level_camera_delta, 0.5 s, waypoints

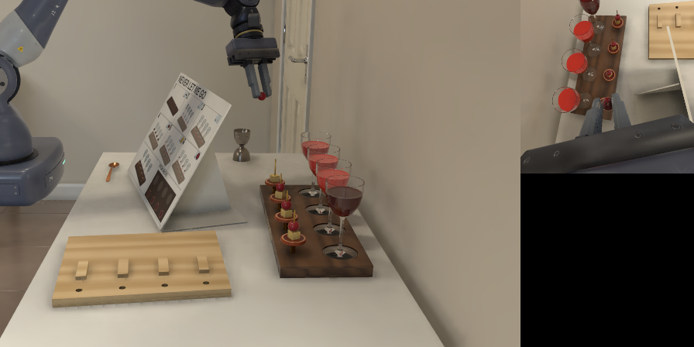R 10 261 1401, 24 87 -44, -88 0 -48, 18. Base. Camera 1348, 1 31 95, 100 -3 0

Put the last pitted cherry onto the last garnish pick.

R527631531500496500494 B500500500
